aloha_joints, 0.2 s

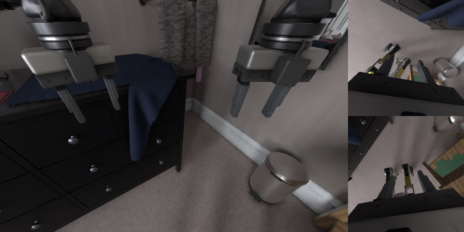R joints 133 46 -103 114 125 -96 67, 344 -166 1023, 0 0 -100, 0 -100 0, 60. L joints 117 46 -84 113 -61 105 -67, 345 163 1024, 0 0 -100, 64 -76 0, 61. Torso joints 291. Base. Head 0 38. Camera 126 0 1177, 79 0 -61, 0 -100 0
[2.046, 0.795, -1.463, 1.977, -1.073, 1.834, -1.173, 0.55, 2.319, 0.800, -1.791, 1.986, 2.174, -1.667, 1.161, 0.55, 0.291, 0.000, 0.000, 0.000, 0.002, 0.661]

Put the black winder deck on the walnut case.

[2.047, 0.793, -1.463, 1.978, -1.073, 1.834, -1.170, 0.55, 2.319, 0.802, -1.791, 1.987, 2.175, -1.668, 1.161, 0.55, 0.291, 0.038, -0.002, -0.121, 0.004, 0.662]
